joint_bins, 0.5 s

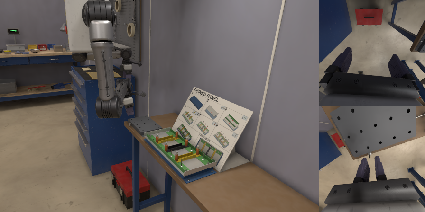R joints 1 11 -69 107 -6 -93 68, 206 26 96, 19 0 -98, 1 -100 0, 18. L joints -26 45 7 126 43 -94 20, 264 411 211, 0 0 -100, 0 -100 0, 94. Torso joints 632. Base. Camera -41 -1246 625, 30 89 -35, 95 -31 3

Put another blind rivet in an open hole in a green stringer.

127 123 126 119 124 132 130 48 128 128 128 128 128 128 128 255 128 128 128 128
